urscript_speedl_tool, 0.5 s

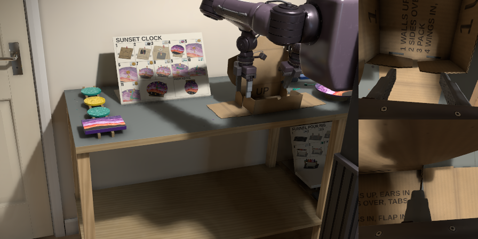R 488 621 1786, -13 94 32, 93 0 36, 0. L 281 614 1675, 1 100 -1, 36 -1 -93, 73. Base. Camera 695, 1 41 91, 100 -2 0

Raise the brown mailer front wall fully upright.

speedl(in_tool([0.001, 0.000, -0.009, 0.01, -0.01, -0.07]), a=5) # right
rq_move(252) # right
speedl(in_tool([0.001, -0.003, 0.013, 0.00, 0.00, 0.00]), a=5) # left
rq_move(85) # left
set_base([0.000, 0.000, 0.000])
